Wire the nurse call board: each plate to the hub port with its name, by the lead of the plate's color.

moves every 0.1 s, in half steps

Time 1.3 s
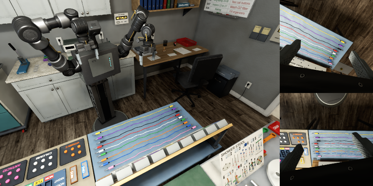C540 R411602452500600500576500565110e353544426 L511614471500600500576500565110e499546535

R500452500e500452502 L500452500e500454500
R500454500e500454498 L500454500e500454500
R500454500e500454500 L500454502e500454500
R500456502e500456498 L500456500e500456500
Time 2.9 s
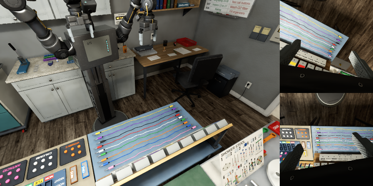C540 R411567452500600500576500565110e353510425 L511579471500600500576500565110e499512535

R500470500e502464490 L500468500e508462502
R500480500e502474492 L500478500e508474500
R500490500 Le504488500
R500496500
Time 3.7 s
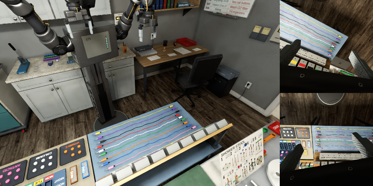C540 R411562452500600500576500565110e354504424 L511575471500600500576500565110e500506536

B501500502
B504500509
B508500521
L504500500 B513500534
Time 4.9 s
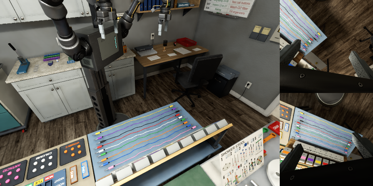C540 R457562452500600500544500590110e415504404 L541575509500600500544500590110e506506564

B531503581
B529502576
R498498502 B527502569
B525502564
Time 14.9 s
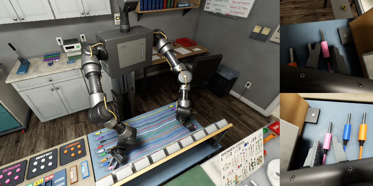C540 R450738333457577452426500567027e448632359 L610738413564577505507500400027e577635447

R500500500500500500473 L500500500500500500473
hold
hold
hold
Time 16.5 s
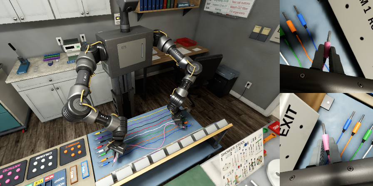C540 R460716339486594470407498538012e429609346 L576718402538591483474494404013e588619445

R535446523518468480500 L409474468495536524500
R534446521514468478500 L409476466492536522500
R534448519512468478500e442460495 L413476464492534522500
R536448519509466476500e440460497 L413478462492536520500
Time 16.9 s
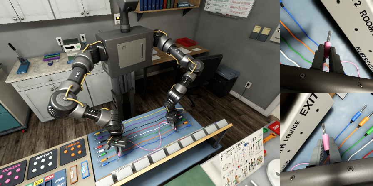C540 R466706343506597478402510517012e417601344 L559713395519594473453484413013e589615445

R540446517507466476500 L413480460490536520500
R544442515503466476500 L409482458488536520500
R546440511501466476500 L407482454488536520500
R550438507499466476500 L403482448488536518500e478498480
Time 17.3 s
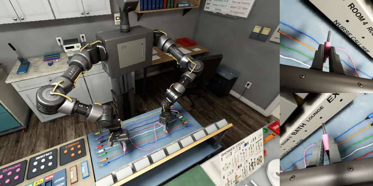C540 R475695346526595484403525494012e407595344 L541710386498593464436471429013e588614443

R560438495497468476500 L407486438488534516500e465496471
R572440478497470476500 L412492424490532512500e451504465
R567460465498476482500 L438502423492524510500e451512469
R549488457 L475512435e460514479
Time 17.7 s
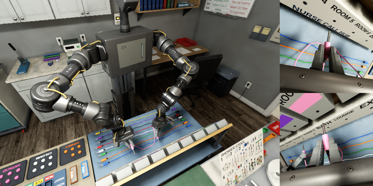C540 R488685342541590489411538476012e404591344 L526709372484590460427462444013e579615437

R527510467 L503516458e476510489
R512510484 L510510482
L504502498
hold
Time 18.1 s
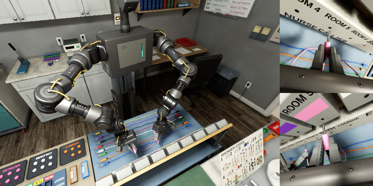C540 R490686338542590489411538476012e407592344 L527711368483590460427461444013e576616435

R498498500
hold
hold
R502502494 L504502498
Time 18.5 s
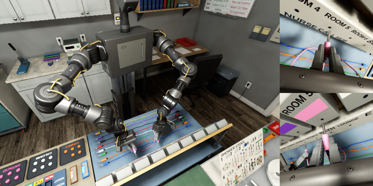C540 R490686338542590489411538476012e407592344 L527711368483590460427461444013e576616435

R504504490 L506504496
R506506484 L506506490502500500500
R508510480 L508510482
R511512476 L511512476
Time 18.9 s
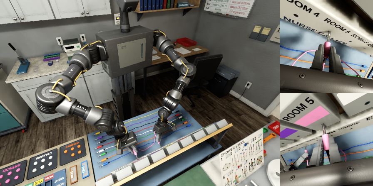C540 R491688335542590489411538476013e409593344 L529712366483590461427462443013e575617435

R513514474 L513514474
R513514474 L513514474
R513514470500502500500 L515514472
R515516468 L515516470
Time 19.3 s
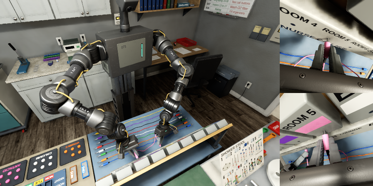C540 R493690332541590490411538476013e412594344 L530714363483590461427462444013e572618433

R517518462 L517518464
R517520460 L519518464
R515518464 L515516468500498500500
R511514472498502500500 L513512474
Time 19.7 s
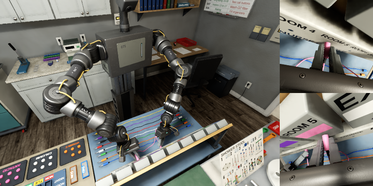C540 R494691330541591491411538476013e414595343 L531715361482591462427462444013e568619432

R511512472498502500500 L515512474
R508508480 L512508484498498500500
R502504492500502500500 L506502494500498500500
R498500498500502500500 L502500500
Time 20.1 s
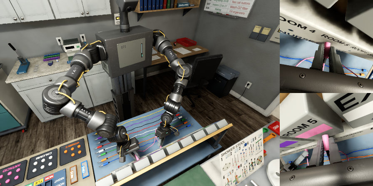C540 R494691330541591492411538476013e414595343 L531715361482591462427462444013e569619433

R498498502 L500498504
R498498502 L500496504
hold
hold
L500498502500500500500
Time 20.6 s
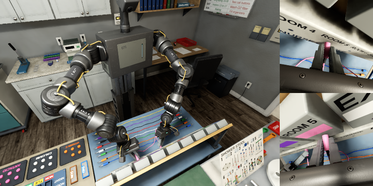C540 R494691330541591492411539476013e413595343 L531715361482591462427462443013e571619433

hold
hold
hold
L500498502
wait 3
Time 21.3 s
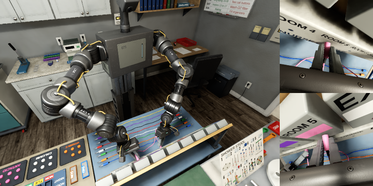C540 R494691330541591492411539477013e413595343 L531715361482591462427462443013e570619433

hold
R496498502500500502515 L500498502500500500514
hold
hold
R500498502
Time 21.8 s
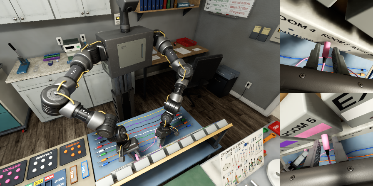C540 R493691330541591492410538477028e413595343 L531715361482591462427462443027e570619433

L500500500
hold
R496492506 L496492510
R486478518 L493474530
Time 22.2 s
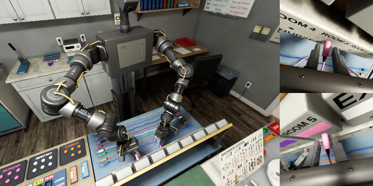C540 R493690331540591492410538477028e413594343 L531714362482591462427462443027e571619433

R473462537 L485454556502496502500
R465450553502504502500 L474442579506492504500
R455454567504510506500 L464440595510486506500
R448468571504516510500 L462444603514480508500
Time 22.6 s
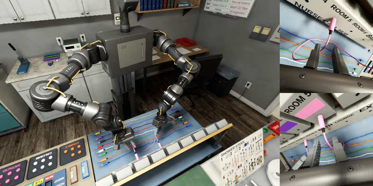C540 R486681341538592491409536481028e405590344 L526703377482592465432462437027e581613437

R438492571504520512500e476482505 L468456609516476510500e534480517
R433508569506522514500 L480470612518474510500
R429520568506524516500 L497486620522472508500
R429526566504526518500 L513500624522470506500
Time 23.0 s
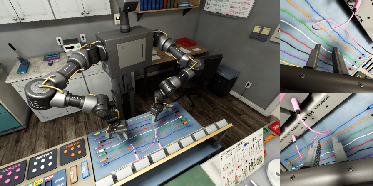C540 R472683354528595489404528496028e401588345 L523698399482595473447467422027e587611441

R431530562502528518500 L535508619522470502500
R433530557502528518500 L556512613522470498500
R435534549500528518500 L578514598522470492500e541488535
R433538539500528518500 L594514588522470486500
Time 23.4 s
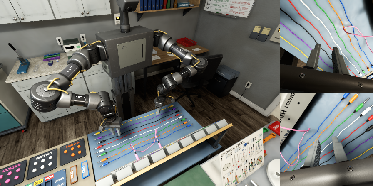C540 R459689365514598486402516515028e403591345 L534700420489598482463480409027e595612449

R434544521498528518500 L606512574520470482500
R438550499496530518500 L611514562518470478500
R449550473494528516500e504536504 L617514545513472474500
R463548451494528516500e504532504 L623518527511472470500e512468504
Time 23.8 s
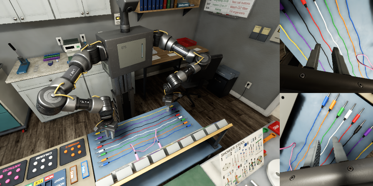C540 R448699363500598482406506534028e406597344 L556702431507599492480493402027e602608455

R475544435492528516500 L624518503509474468500e500464488
R484542426490528516500 L620520479507476468500e492474480
R488542424488528514500 L615524461505476470500e486494480
R488544426486526514500 L611526448501478472500
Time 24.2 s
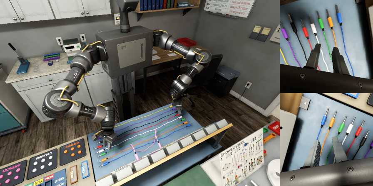C540 R445707349486596477414500551028e411601344 L579707427528596499496500400027e602603453

R485550438484526514500 L603536444499482474500
R481558452484526512500 L597548450500484478500
R481556468484522510500 L577556466500488482500
R486542484486516506500 L550556487500492488500
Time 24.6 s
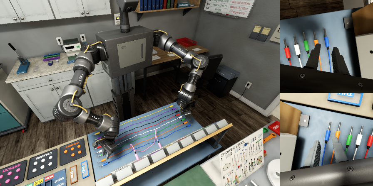C540 R441718340474592471423498564028e419609346 L597716419541591503507501400027e597609450

R492524494490510504500 L522542500
L506522506
hold
hold
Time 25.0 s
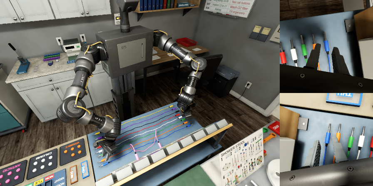C540 R441720340472591469426500567028e421612346 L598720419542591503507500400027e596613450

hold
R500518498494500504500 L502518496500500492500
R498536496488500510500 L504536494500500486500
R498556494484500514500 L506556492502500478500
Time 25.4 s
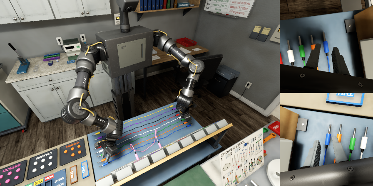C540 R440724340468588465426500567028e424616347 L599724419547588503507500400027e593617449

R498562492480500516500 L508562490501500474500e434576481
R498560494480500516500 L506562494501500474500e430584488
R498550496482500516500 L504552498502500478500e438570495
R498534498488500512500 L502536500500500482500e450550497
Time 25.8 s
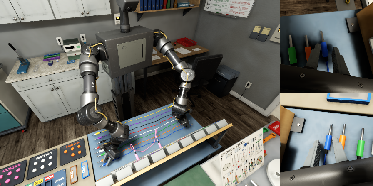C540 R440736338459579455426500567028e436628354 L600736417561579505508500400027e580631446

R500522502490498508500 L500524500500500488500e466536501
R500510500
hold
L500500500500500498500
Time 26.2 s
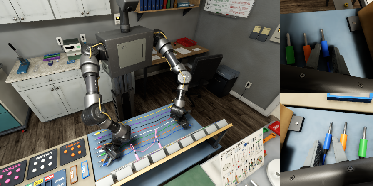C540 R440738338457576452425500566028e440633357 L600738417564577505508500400027e576635446

hold
hold
hold
R500500500500500500473 L498500500500500500473
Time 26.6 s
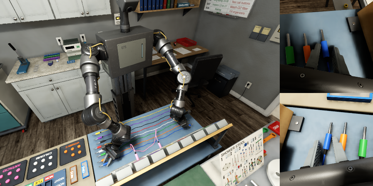C540 R440737338457576452425500566028e440633357 L600738417565576505508500400026e575636446

hold
hold
R500500502 L500500500
hold
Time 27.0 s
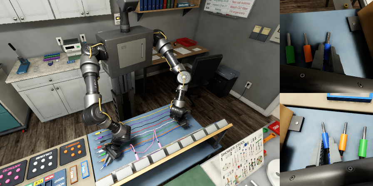C540 R440737338457576452425500566013e440633357 L600737417565576505508500400012e575636445

hold
R500488504504500496500 L500494502500500502500
R500468512510498492500 L496482504500502502500
R499448530518496484500e447440461 L492472506504504506500
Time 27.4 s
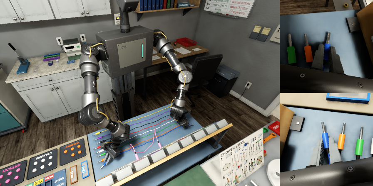C540 R440734340461580454425500566013e437630355 L600735418564577504507500400012e577634446

R495442554524494477500e425430458 L488468508508510510500
R492442578527492471500e407432464 L486466512510512514500
R492450594527490469500e388454480 L480468518510514516500
R504450602527488467500e386472496 L477470525510516516500
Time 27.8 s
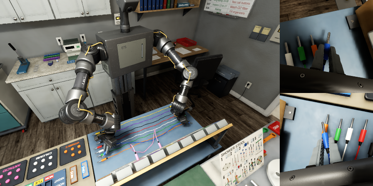C540 R439723355479592468421503561013e421618348 L596729420557582505498507400012e584628447

R524450602525488467500 L473474529510516518500
R546448595523488465500 L471478531508516518500
R564448589521488466500 L473480531506518516500
R576448584519488464500 L475480533506518516500
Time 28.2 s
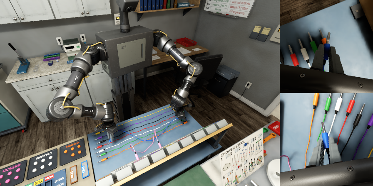C540 R448713373503598481418513556013e406614348 L591725426548588503485511402012e592622451

R586450580517488464500 L475478533504518516500
R592456578517486462500e482506506 L479470526504520516500
R598464574515486460500e486516510 L484466518502520516500
R606472572513488460500 L496460506502520514500
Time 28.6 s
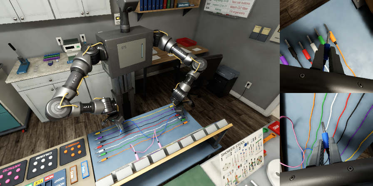C540 R466705388528596493418528551013e404615349 L587719431538592499471511405012e599617456

R614478570509490458500 L508458496500520514500
R617486565507492460500 L518460488500520514500
R619494561505492460500 L522464484498520514500
R619498557501494460500e505590548 L524466479498522514500
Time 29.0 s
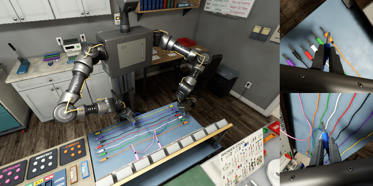C540 R488703401552585500425546548013e404627354 L590711428530595494458507410012e607609462

R619498557499496460500e511598558 L526466477496522512500
R619498555497498462500 L526466477496522512500
R619500555497498464500 L524466477496522512500
R619500553495500464500 L526466477494522510500
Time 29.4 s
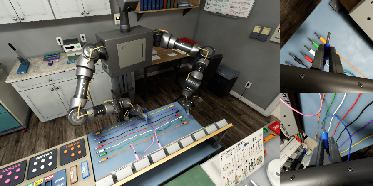C540 R511702412571571500437563546013e409646365 L595704424520597488444501417012e613602470

R619498547493502466500e558588577 L528466477494522510500
R621498541491504468500e574576572 L527466475494522510500
R623496531491504470500 L527464473492522510500
R624496519491504472500 L527464475492522508500
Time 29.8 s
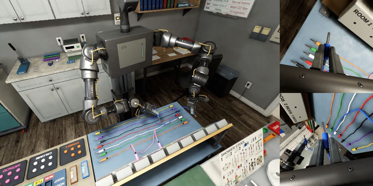C540 R534702419584554496453577543013e422660379 L600698419512597481432494427012e616597476

R626494505491506476500 L529462475492522506500
R626494491492506478500 L529460471492522506500e510472522
R624496477490508478500 L533458469490522508500e508470518
R615504457490508480500 L535458465490522506500
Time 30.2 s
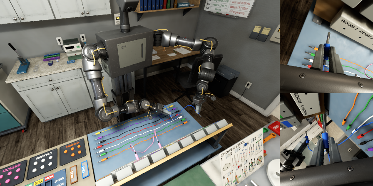C540 R561701416591539489468586539013e443665390 L607689413503596473421486440012e619590482

R603518440492508482500 L537460463490522506500
R586530420492508486500e566488519 L537468455492518504500
R570542408492506488500e560486515 L537484449494512504500
R552544413494504492500e550488513 L531500447
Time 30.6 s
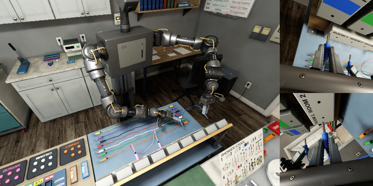C540 R575706402594531484477590536013e452663392 L614685405497595469417481448012e619588481

R534538429e538492511 L523510459498502500500
R519524456500502500500e524492507 L511510476
R508510480e512496504 L504504490
Re504500502
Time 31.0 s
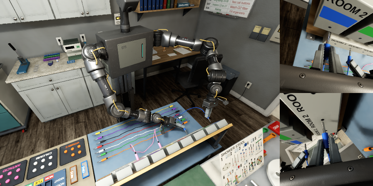C540 R578711394594530483478590536013e458662394 L616687400497595469416481448012e617590476

hold
hold
R500502498 L502502498
L506504494502500500500
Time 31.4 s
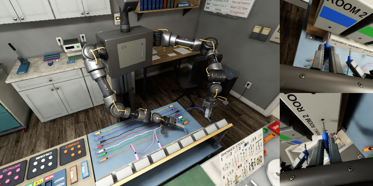C540 R578711394594530483478590536013e458662394 L616687400498595469417481448012e617590476

R502504496 L510508488502498500500
R506506490 L512510482
R510510482 L510512478
R511512476 L511512476
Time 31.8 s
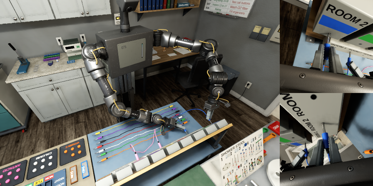C540 R579712392594530483478591536013e459662394 L618689396498595470417481448012e615592472

R511514474 L513514474
R511514472 L513514474
R513516470500500500500 L515516472
R517518466 L517516468
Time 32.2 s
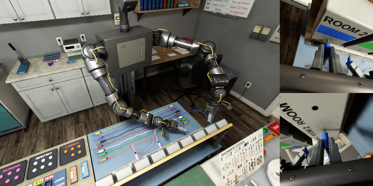C540 R581714389594529484478591536013e463661396 L620690393497595470417481448012e612594467

R519522458 L521520462
R519522460 L521522462
R515518466 L519520466500500500500
R513518466 L515516474
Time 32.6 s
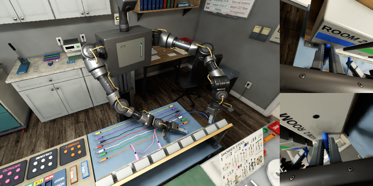C540 R582715387595528486479591536013e466660397 L621691391496596472417481448012e609596462

R513516468
R508510478500504502500 L510510484
R500504488 L506504494498500500500
R498500494 L502502500500500500500
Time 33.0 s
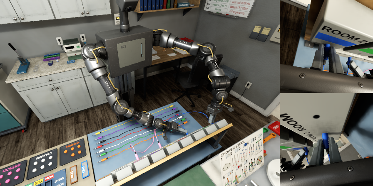C540 R582715387595528486479591536013e464660396 L621691391496596471417481448012e610595463

R496498498500502502500 L500500502
hold
L498498500
R496498498 L500498502
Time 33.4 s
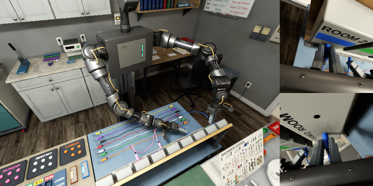C540 R582715387595529486478590536013e463660395 L621691391496596472417481448012e611594464

hold
hold
R498498500500500500500
hold
hold
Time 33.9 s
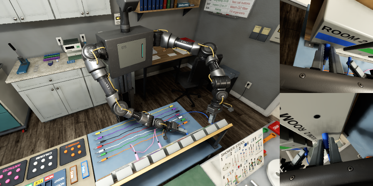C540 R582715387595529486478590536013e463660395 L621691391496596471417481448012e611594465

hold
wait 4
R500498502500500500514 L500498504500498500515
hold
hold
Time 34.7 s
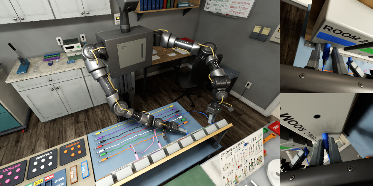C540 R582715387595529486478590536013e463660395 L621691392496596471417481448027e611594465

hold
hold
R498502498 L498500498
R494498502 L498498500
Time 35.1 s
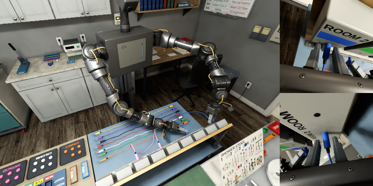C540 R582714387595529486478590536027e463660395 L621691392496596471417481447027e611594465

R478490514500502500500 L494488510
R461478535 L490476522
R445464561502500502500 L485464536502500500500
R440452581504496506500 L481458548502498500500
